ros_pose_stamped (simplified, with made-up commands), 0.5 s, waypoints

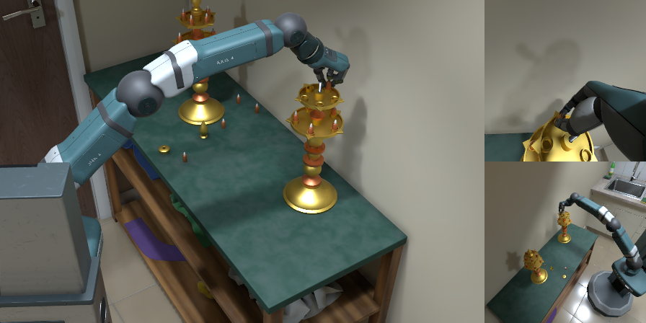R 364 -671 358, 31 0 -95, 0 -100 0, 0, tips 15 37 124, 16 59 125, 7 45 63. Base. Camera -988 -404 1253, 76 -3 -65, -4 -100 0
pose: {position: {x: 0.3643, y: -0.6712, z: 0.3578}, orientation: {x: -0.988, y: 0.002, z: -0.156, w: 0.000}}
gripper: {position: 0.0003}
thumb: {thumb_x: 0.0154, thumb_y: 0.0366, thumb_z: 0.1239}
index: {index_x: 0.0158, index_y: 0.0586, index_z: 0.1249}
middle: {middle_x: 0.0067, middle_y: 0.0453, middle_z: 0.0625}
base: {forward: 0.0000, left: 0.0000, turn_left: 0.000}

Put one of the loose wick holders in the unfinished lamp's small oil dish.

pose: {position: {x: 0.3639, y: -0.6714, z: 0.3537}, orientation: {x: -0.988, y: 0.002, z: -0.156, w: -0.001}}
gripper: {position: 0.0000}
thumb: {thumb_x: 0.0167, thumb_y: 0.0521, thumb_z: 0.1182}
index: {index_x: 0.0179, index_y: 0.0438, index_z: 0.1193}
middle: {middle_x: 0.0066, middle_y: 0.0447, middle_z: 0.0631}
